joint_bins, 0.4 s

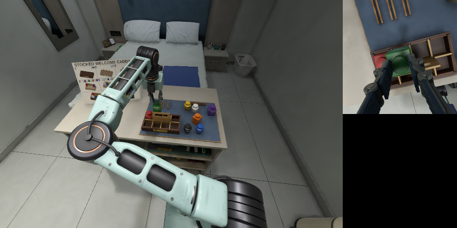R joints -81 79 -99 94 -99 -89 -15, 508 292 977, 17 0 -99, 1 -100 0, 30. Torso joints 347. Base. Camera -3 144 1479, 64 8 -76, 12 -99 0

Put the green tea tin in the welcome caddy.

126 140 138 135 141 137 126 0 128 128 128 128
